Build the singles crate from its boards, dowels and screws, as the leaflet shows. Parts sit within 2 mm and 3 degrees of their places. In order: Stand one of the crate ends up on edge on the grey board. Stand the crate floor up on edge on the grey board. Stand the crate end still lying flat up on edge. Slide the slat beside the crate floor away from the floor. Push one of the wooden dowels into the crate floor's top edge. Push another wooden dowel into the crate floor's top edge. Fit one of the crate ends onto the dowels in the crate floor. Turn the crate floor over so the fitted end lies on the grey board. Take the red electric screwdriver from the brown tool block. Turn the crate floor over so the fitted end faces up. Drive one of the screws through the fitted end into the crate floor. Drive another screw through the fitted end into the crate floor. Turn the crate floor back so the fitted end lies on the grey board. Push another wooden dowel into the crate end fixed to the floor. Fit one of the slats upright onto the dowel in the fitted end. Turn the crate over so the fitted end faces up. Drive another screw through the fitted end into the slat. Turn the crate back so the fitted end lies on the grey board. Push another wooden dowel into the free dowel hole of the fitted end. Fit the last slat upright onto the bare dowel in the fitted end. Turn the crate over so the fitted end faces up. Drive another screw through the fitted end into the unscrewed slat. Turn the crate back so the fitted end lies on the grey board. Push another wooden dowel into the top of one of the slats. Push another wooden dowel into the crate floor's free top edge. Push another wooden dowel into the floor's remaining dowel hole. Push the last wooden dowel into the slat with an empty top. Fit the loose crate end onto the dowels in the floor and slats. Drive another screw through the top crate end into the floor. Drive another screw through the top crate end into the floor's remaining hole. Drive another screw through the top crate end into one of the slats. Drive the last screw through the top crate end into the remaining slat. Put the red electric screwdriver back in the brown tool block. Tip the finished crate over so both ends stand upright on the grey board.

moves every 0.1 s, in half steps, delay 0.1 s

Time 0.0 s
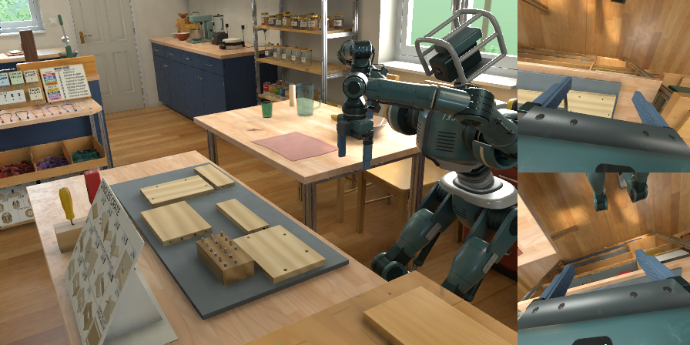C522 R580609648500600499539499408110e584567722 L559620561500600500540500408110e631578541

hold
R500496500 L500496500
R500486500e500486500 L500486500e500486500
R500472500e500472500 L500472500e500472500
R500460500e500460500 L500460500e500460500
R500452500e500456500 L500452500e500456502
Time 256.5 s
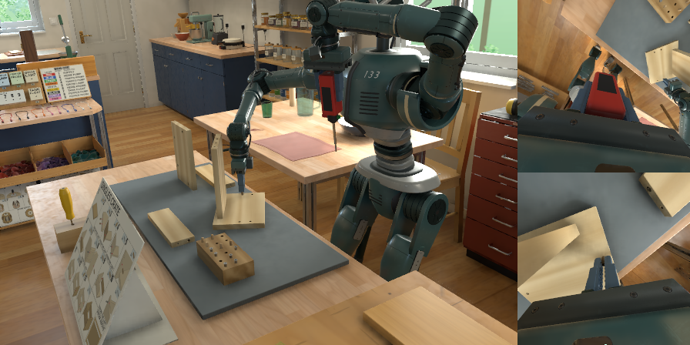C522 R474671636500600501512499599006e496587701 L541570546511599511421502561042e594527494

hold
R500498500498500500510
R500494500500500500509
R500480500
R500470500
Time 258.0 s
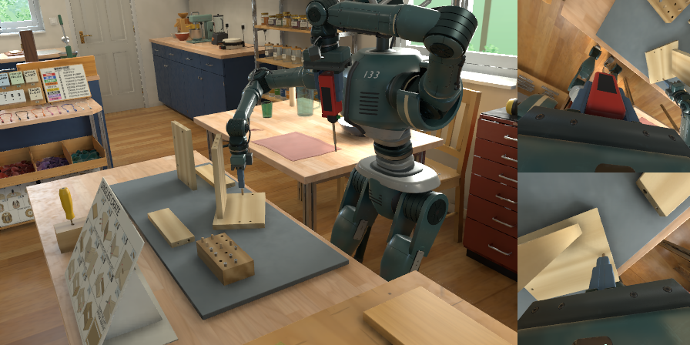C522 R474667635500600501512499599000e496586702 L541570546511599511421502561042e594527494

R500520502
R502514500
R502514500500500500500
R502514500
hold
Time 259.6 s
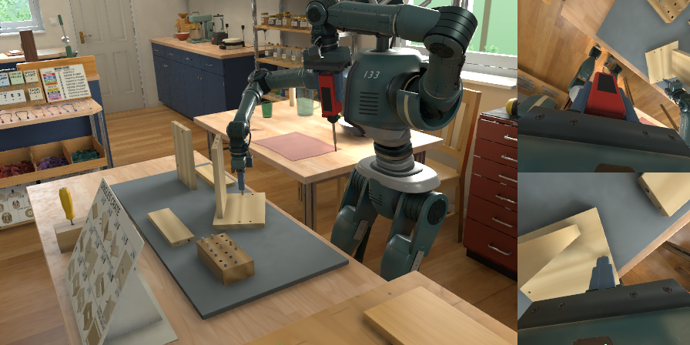C522 R474669636500600500512500599000e496587702 L541570546511599511421502561042e594527494

R515484522499506506500
R515488520501506506500
R510494513
hold
hold
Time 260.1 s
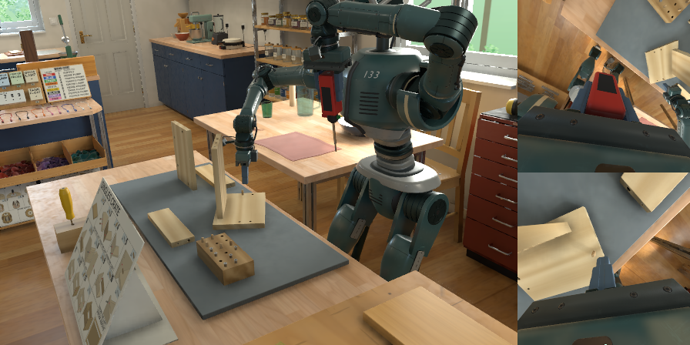C522 R477665640495600500516500599000e501584707 L541570546511599511421502561042e594527494

hold
B500499495
B501495482
B501490464
B501486448
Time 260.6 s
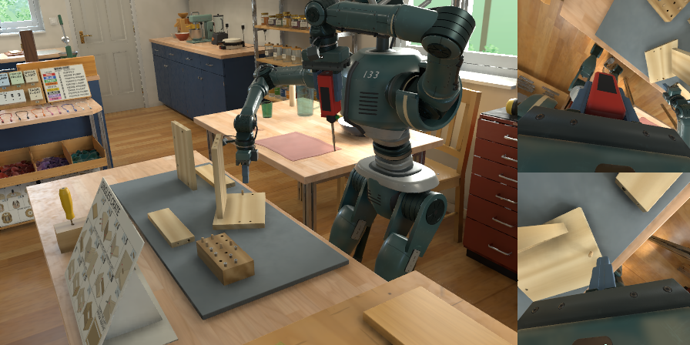C522 R478665643495600501518500598000e502584710 L540570547511599511422501563042e591527494

B501484440
B502484439
B502486446
B501489460
B500494478
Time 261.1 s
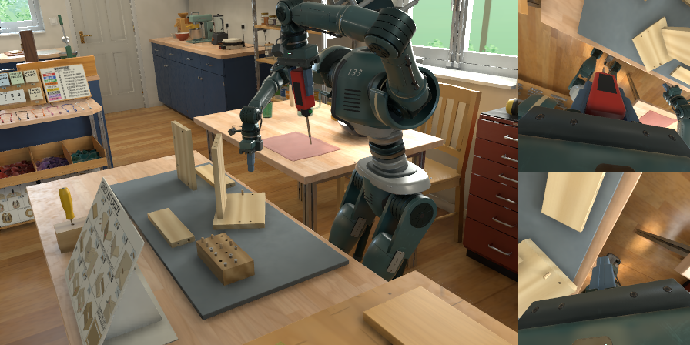C522 R483665673496600501537500593000e521584733 L524570567513599509437502578042e563527504

B501497488
B502496481
B504491464
B505487448
B506484440
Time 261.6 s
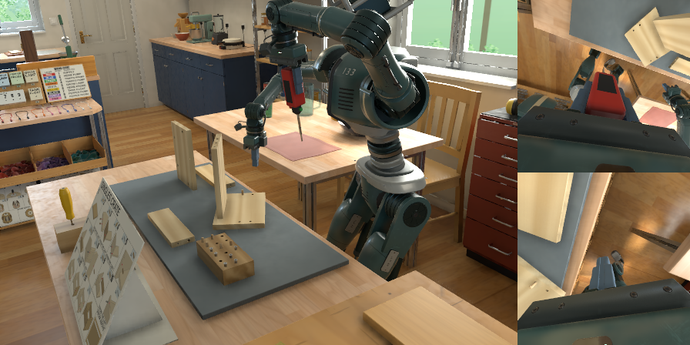C522 R487665685496600502546500589000e530584742 L518571575514599508444501583042e552527510

B505484439
B505487447
B504491461
B502495480
hold
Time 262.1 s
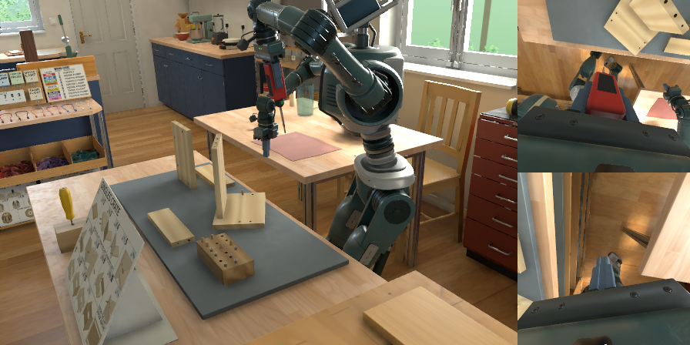C522 R498665711496600502562501578000e551584757 L507570598515599504462502592042e527527526

hold
hold
hold
hold
hold
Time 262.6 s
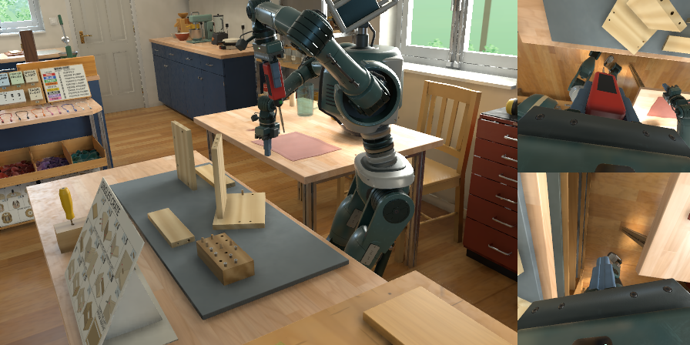C522 R499665712496600503563500578000e552584758 L507570598515599505462502593042e526527526

hold
R478502489504504503540
R454504476509510505540
R428504461513514508540
R411504453515518510540
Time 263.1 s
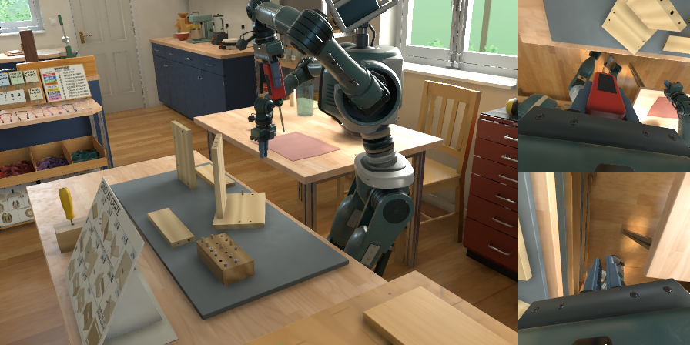C522 R492666709494600507567499575014e547586756 L507570598515599504462502593042e526527527

R403506450518520514540
R402506448518520514540
R402504446518520516540e409522423
R401504448518520516540e414516416
R401504448516520516538e424516411
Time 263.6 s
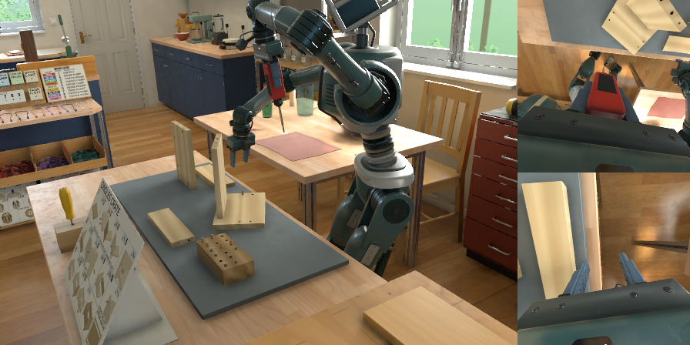C522 R467667695486596525579496561059e523594740 L507570598515599504462502593042e526527527

R407504450514518516500e436516410
R422502458514514514500
R442502469512510513500
R468502484505506507500
hold
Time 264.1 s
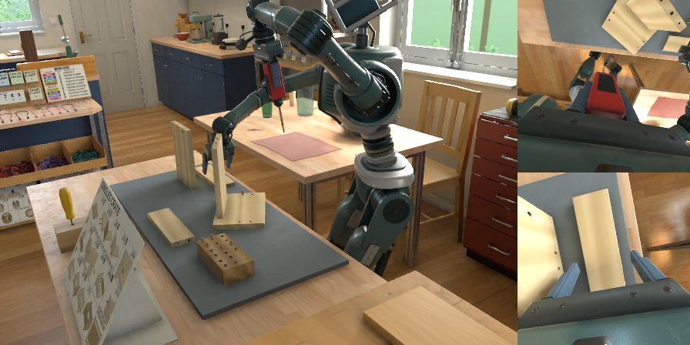C522 R446668684479590538587499549092e507598718 L507570598515599504462502593042e526527527

hold
hold
R501508504
R499516506
R499522506
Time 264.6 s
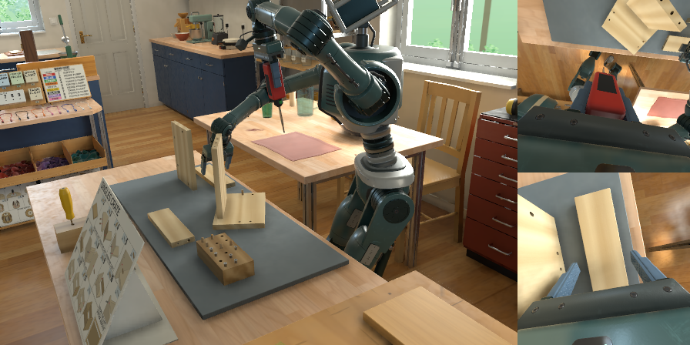C522 R446669685479590538587500549092e506598717 L507570598515599504462502593042e526527527

R500524502
R500526500500502502500
R500524500
R500520500500500500500
R500516500
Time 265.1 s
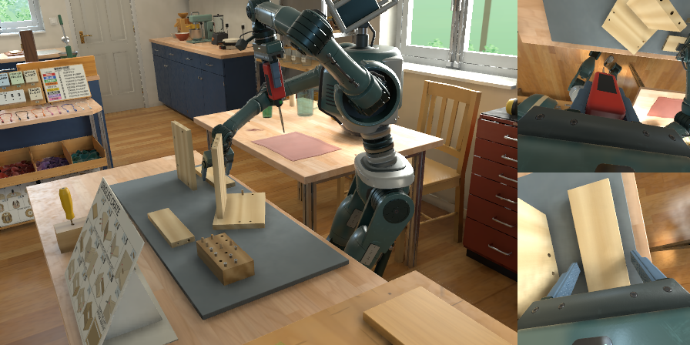C522 R446675685479590538588500548092e507601715 L507570598515599504462502593042e526527527

hold
hold
hold
R500500502500500500460
R500500502500500500460
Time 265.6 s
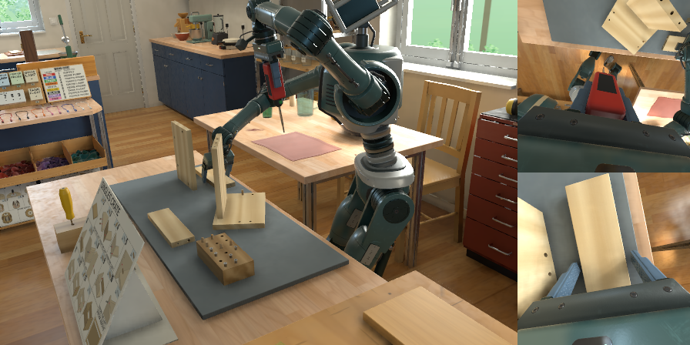C522 R446677685479590538588500548091e507602714 L507570598515599504462502593042e526527527

R500500500500500500460
R500500500500500500460
R500500500500500500490
R500500500500500500490
R500500500500500500490
hold
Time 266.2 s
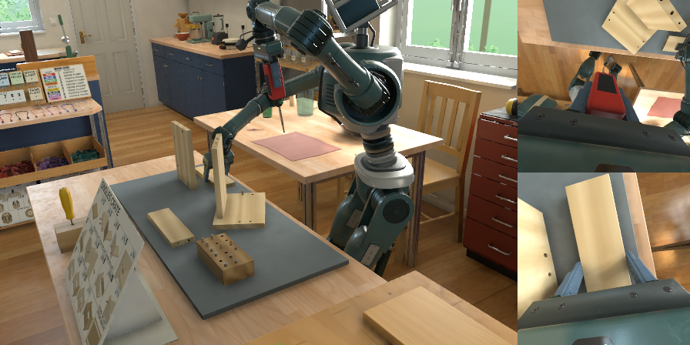C522 R446677685479590538588500548075e507602715 L507570598515599504462502593042e526527527

hold
hold
hold
R500494500
R500484500
R500472500
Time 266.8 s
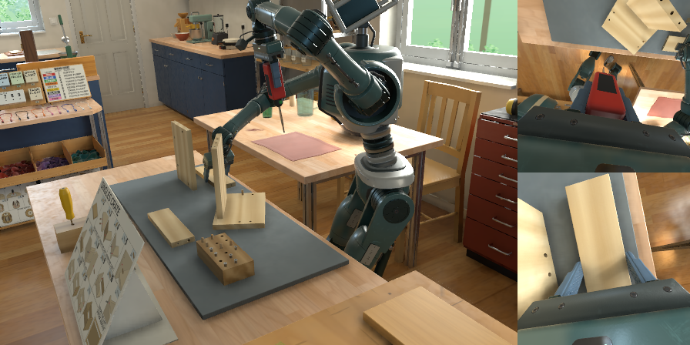C522 R446677685479590538588500548075e507602715 L507570598515599504462502593042e526527527

R500462500
R500456498498500500500
R503456492494500499500
R507454479483502496500
R515454462471504494500
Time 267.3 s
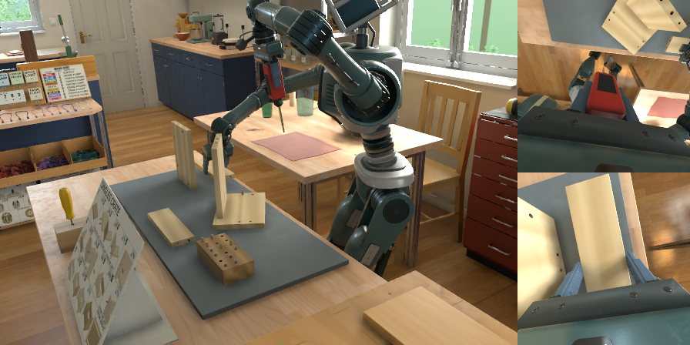C522 R446667685479591536588501548075e507598718 L507570598515599504462502593042e526527527

R523452447459508493500
R532450437450510490500
R540448434446512489500
R546446434446514489500
R550448433446516489500e527504535
